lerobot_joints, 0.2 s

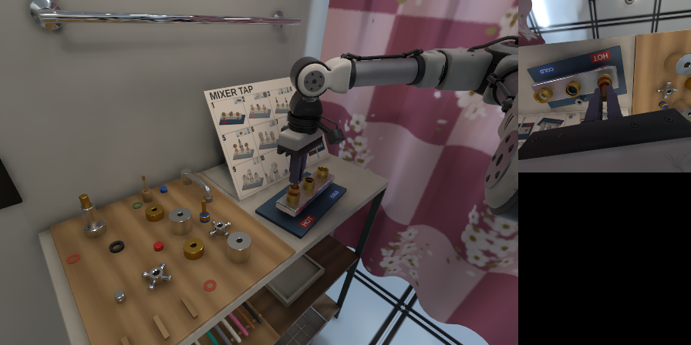R joints 67 97 -92 129 95 -85 44, 610 -18 122, -1 0 -100, -30 95 0, 9. Torso joints 655. Base. Camera 232 351 451, 70 -49 -53, -54 -84 5
{"j1.pos": 67.1, "j2.pos": 96.7, "j3.pos": -91.6, "j4.pos": 129.1, "j5.pos": 94.7, "j6.pos": -85.2, "j7.pos": 44.1, "grip.pos": 8, "t1.pos": 655.3, "forward.pos": 0.0, "left.pos": 0.0, "turn_left.pos": 0.0}

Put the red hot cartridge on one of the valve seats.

{"j1.pos": 67.0, "j2.pos": 96.0, "j3.pos": -92.6, "j4.pos": 129.1, "j5.pos": 93.5, "j6.pos": -84.8, "j7.pos": 44.2, "grip.pos": 0, "t1.pos": 655.3, "forward.pos": 0.0, "left.pos": 0.0, "turn_left.pos": 0.0}
